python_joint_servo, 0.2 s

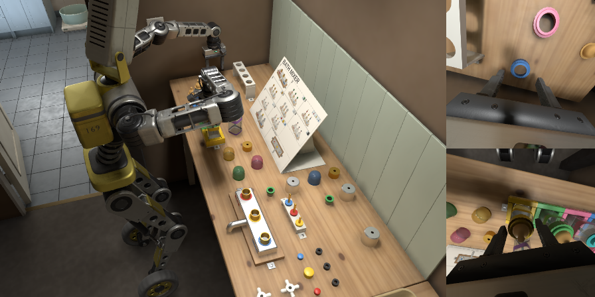R joints 101 18 -105 104 -82 77 -112, 386 -18 122, 0 0 -100, -26 96 0, 59. L joints 93 35 -123 35 117 -75 81, 582 418 69, 0 0 -100, -100 8 0, 66. Torso joints 408. Base. Camera -34 -1116 1076, 28 66 -69, 91 -41 -3
right.servo_j([1.769, 0.312, -1.826, 1.812, -1.431, 1.339, -1.950])
right.gripper.move(0.059)
left.servo_j([1.623, 0.610, -2.142, 0.613, 2.049, -1.308, 1.413])
left.gripper.move(0.066)
torso.move(0.408)
base.move(0.000, 0.000, 0.000)

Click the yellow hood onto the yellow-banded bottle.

right.servo_j([1.743, 0.318, -1.800, 1.812, -1.452, 1.362, -2.401])
right.gripper.move(0.045)
